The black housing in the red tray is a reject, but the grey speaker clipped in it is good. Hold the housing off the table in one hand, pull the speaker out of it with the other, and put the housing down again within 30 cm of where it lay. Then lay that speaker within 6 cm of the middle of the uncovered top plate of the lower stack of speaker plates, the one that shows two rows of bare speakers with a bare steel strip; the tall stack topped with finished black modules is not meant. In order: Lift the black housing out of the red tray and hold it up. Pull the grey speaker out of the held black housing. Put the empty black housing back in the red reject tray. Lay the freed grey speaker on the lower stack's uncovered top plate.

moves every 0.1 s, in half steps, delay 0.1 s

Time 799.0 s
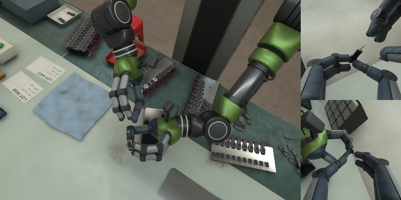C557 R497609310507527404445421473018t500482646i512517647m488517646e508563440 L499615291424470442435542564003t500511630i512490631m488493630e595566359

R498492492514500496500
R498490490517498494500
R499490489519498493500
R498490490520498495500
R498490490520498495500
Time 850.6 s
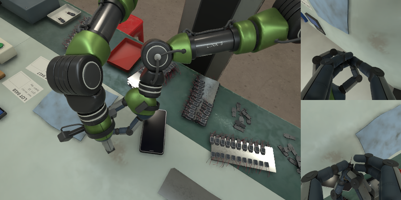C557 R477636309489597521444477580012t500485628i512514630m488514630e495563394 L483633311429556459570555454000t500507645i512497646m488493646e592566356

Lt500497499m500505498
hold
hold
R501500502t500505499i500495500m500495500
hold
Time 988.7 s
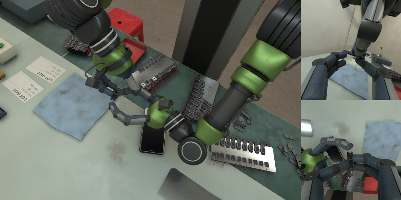C557 R488614328502600494408504539006t500489628i512511631m488513631e502566418 L488618324403486517519485597021t500519645i512481647m488481646e578563340

R503518501 L497486499471502514500
L496486500477502511500
R502516504 L497486499485502510500
Rt500517488i500486492m500483491 Li500502499
L497488499497500504500t500504501i500504499
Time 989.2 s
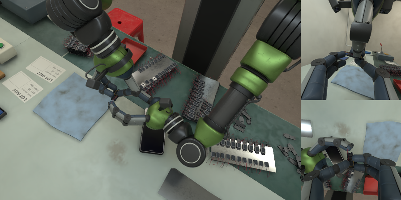C557 R488615327502600493408504539006t500488628i512511630m488513631e502566418 L488617324404482521521500598021t500518645i512478647m488481646e577563339

hold
Lt500504501i500506498
L498490501503500501500t500504501
R502506504 L499494503514498496500t500504501i500506498
R502500504 L502500504524498491500t500504501i500507498
R501498502 L502502504528498489500t500504501
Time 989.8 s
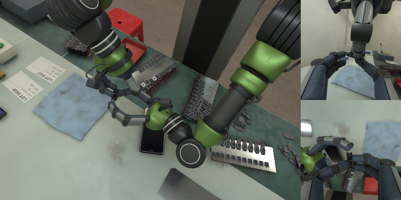C557 R488615328502600493408504539006t500488628i512511630m488513631e502566419 L488617324404483520521498598022t500519645i512480646m488481646e577563339

R501496502 L503502505524498491500i500506499
L502502504516498492500t500503501
Li500502500
Lt500502501i500498501
Lt500501501i500496501
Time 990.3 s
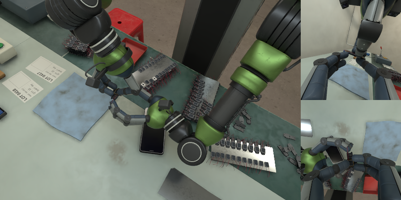C557 R488614328502600494408504539006t500488628i512511630m488513631e502566418 L488618324402486517519484597021t500521646i512486645m488481646e578563340

hold
hold
Rt500514491i500488493m500486492 Lt500500499
Rt500511494i500491495m500489494
Rt500508496i500493496m500491495 Lt500499499
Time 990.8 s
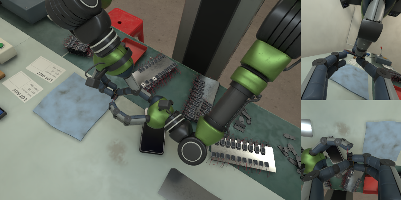C557 R488614328502600494408504539006t500488628i512511631m488513631e502566418 L488618324402486517519484597022t500521646i512482646m488481646e578563340

Rt500507497i500494497m500492496
Rt500506497i500495497m500493496
Rt500505497i500496497m500494497
Rt500505498i500497498
Rt500504498m500495498
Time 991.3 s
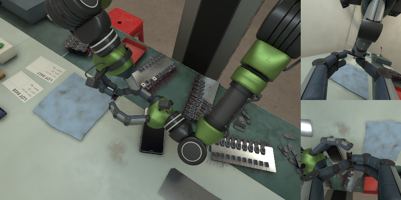C557 R488614328502600494408504539006t500488629i512510630m488512631e502566418 L488618324402486517519484597022t500520645i512482646m488481646e578563340

Ri500498498m500496498 Lt500499500
L502500504500504500500
L503500505500506500500
Ri500498499
L503498505
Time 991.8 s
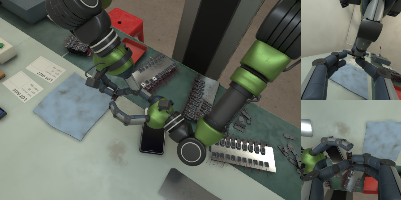C557 R488614328502600494408504539006t500488629i512510630m488512631e502566418 L488618325403486519521484596021t500519645i512482646m488481646e577563339

Lt500500501
hold
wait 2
Lt500501500
hold
Rt500505497i500497499m500495498
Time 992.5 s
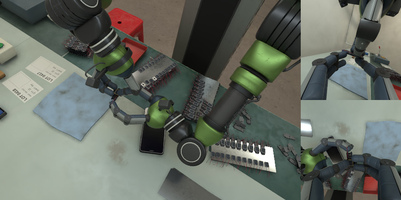C557 R488614328502600494408504539006t500488629i512510630m488512631e502566418 L488618325403486519521484596020t500519646i512482646m488481646e577563339

R503502501t500511493i500493496m500491495 L500496500493500503500
R503506501t500517488i500488493m500486492 L500494500486502507500t500501500
R503516501t500518486i500487492m500484491 L497486499473502513500
R503522501 L495482498467502518500t500502499
R503522501 L496482500472502516500t500503500
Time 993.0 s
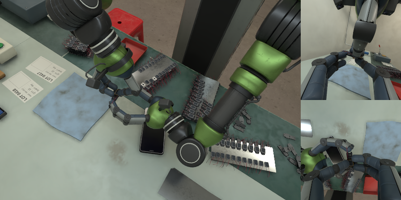C557 R488615327502600494408504539006t500488629i512510629m488512631e502566418 L488617325404484522523496597020t500518645i512480647m488481646e577563339

Ri500487493 Li500501500
Rt500518488m500484491 Li500502500
Lt500505502
Lt500506502i500503499
Li500504499
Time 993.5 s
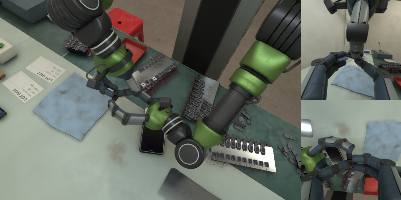C557 R488615327502600493408504539007t500488628i512511629m488513630e502566419 L488617325405482524523504597020t500517644i512479647m488481646e577563338

Rt500516489i500488494m500485492 L498486501503500501500t500506502i500505499
R499508503t500513493i500491496m500488495 L501492502515500495500t500507502
R499500503t500510495i500493497m500490496 L501500502528498489500i500505499
R499496503t500508496i500494498m500492497 L502502504532498487500t500507502i500505499
R501496502t500507497i500495498m500493497 L504504505530498488500t500506502
R501496502t500506498i500496499m500494498 L504502505520498491500
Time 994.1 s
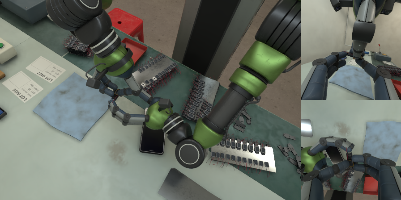C557 R488615328502600494408504539007t500488628i512510630m488512630e502566418 L488617325404484521523491597022t500521646i512483647m488481646e576563338

Rt500505498i500497499
Rt500505498m500495498 L502500504t500502500i500501499
Rt500504498i500498499 Lt500501500i500500499
Lt500499500
Ri500499499 Lt500498500i500499500
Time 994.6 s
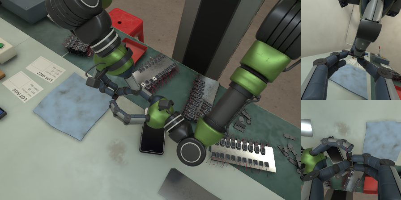C557 R488614328502600494408504539005t500488629i512510630m488512630e502566418 L488618325403486519522484596024t500524647i512483646m488481646e577563339

Rm500497499 Lt500497499
Rt500503499 L502500499t500497499i500499500
L504500498t500497499
Ri500499500 L503500496
Rt500503498 L503498496
R501500502 Lt500498500i500499501
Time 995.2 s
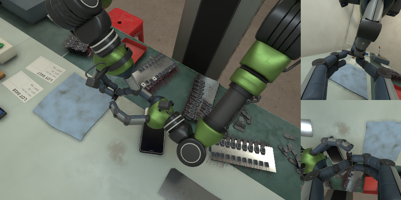C557 R488614328502600494408504539005t500488629i512510630m488512631e502566418 L488618325403486519522484596021t500520646i512482646m488481646e577563338

hold
hold
hold
R501502502t500505497i500498499m500495498 L500496500491500504500
R501506502t500511493i500494497m500491495 L499492498482502509500t500500499
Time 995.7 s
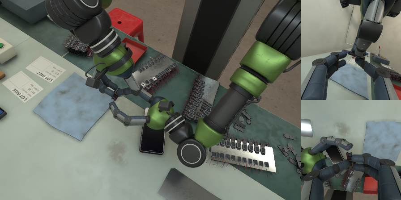C557 R488614328502600494408504539005t500488629i512510630m488512631e502566418 L489618324403486520522485596020t500519646i512481647m488481646e577563338

R503512501t500516488i500489494m500486492 L497486499471502514500
R503518501t500518486i500487493m500485491 L496482497466502516500
R503524501 L495478498463502520500t500501500
R501528502t500517487m500484490 L495474498463504520500t500502501i500503499
R501528502t500517488i500486492 L496474500472504516500t500503501i500504498
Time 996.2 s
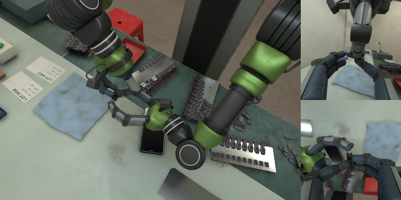C557 R488615327502600493408504538005t500489627i512510629m488513630e502566419 L488617324405482525524508597020t500517644i512478648m488481646e577563338

Lt500504502i500505498
Lt500505502i500506498
Lt500505502i500506498
Lt500505502i500507498
Lt500506502i500507498
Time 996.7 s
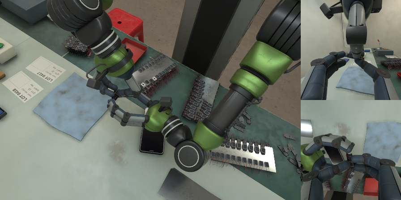C557 R488615327502600493408505538005t500489626i512510628m488513629e502566419 L488616324406481527524516596021t500518645i512479647m488481646e577563338

Rt500515492i500489496m500485493 L497482504504500503500i500507498
R499520503t500512495i500492497m500488495 L499488503513498498500i500508498
R499514503t500509497i500494499m500490497 L502494504525498492500t500506502
R499506503t500507499i500496500m500491498 L503500505536496487500i500508498
R499500503t500506499m500493498 L504504505541496483500
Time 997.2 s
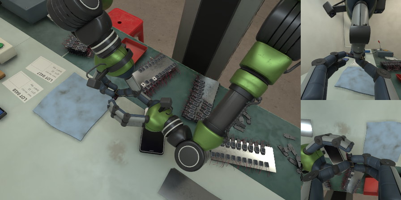C557 R488615328502600493408504538005t500489626i512510628m488513630e502566419 L488617324405482524524506597022t500520646i512481647m488481646e576563337

R500496500t500505499i500497500 L505506506539496484500
R500496500t500504499m500494498 L505506506535498486500
R500496500t500504499i500498499
Rm500496499 L502502504514500493500t500502500i500502499
Rt500504499 Lt500501500i500499500
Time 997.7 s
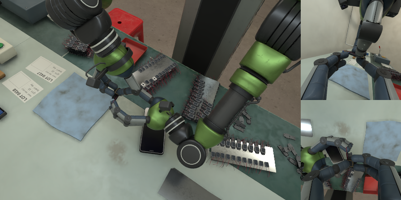C557 R488614328502600494408504539005t500488628i512510630m488512630e502566418 L489618324403485520522485596021t500522646i512487645m488481646e576563338

Li500497501
Lt500501500i500495501
Rt500503498 Lt500499500i500496501
Rm500497500 L502498504
L503500505
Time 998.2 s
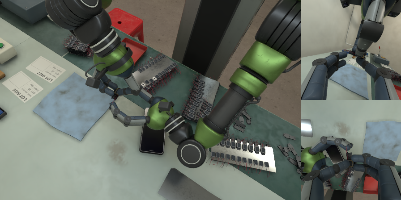C557 R488614328502600494408504539005t500489629i512510630m488512630e502566418 L488618324403486520522484596022t500521646i512482646m488481646e576563338

L503500507
L503498507
L503498507
Lt500500499
hold
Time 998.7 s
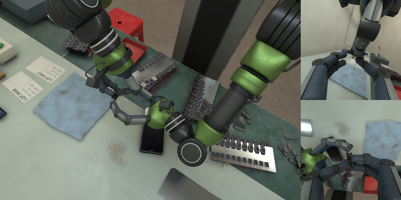C557 R488614328502600494408504539005t500489628i512510630m488512631e502566418 L489618325403486520522484596021t500520646i512482646m488481646e577563339

hold
hold
R501504502t500505497i500497498m500496499 L501496502491500504500
R501506502t500511493i500493496m500492497 L500492500480500509500t500501501
R501512502t500516488i500488493m500487494 L500488500469502515500
R503516501t500518486i500487491m500485492 L497482499460504519500
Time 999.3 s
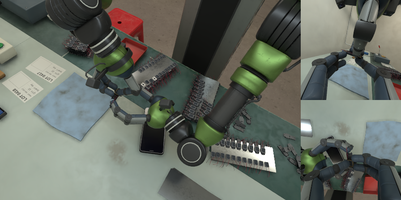C557 R488615328502600494408504539005t500489628i512510630m488512631e502566418 L489617325403484521522492597021t500519645i512481646m488481646e577563339

R503522501 L497480499455504521500t500502501
R503526501t500517487i500487492 L496476500454504524500i500502500
R501526502t500516489i500487493m500484491 L496476500465504519500t500503501
L496478502t500504501i500503500
Li500504500
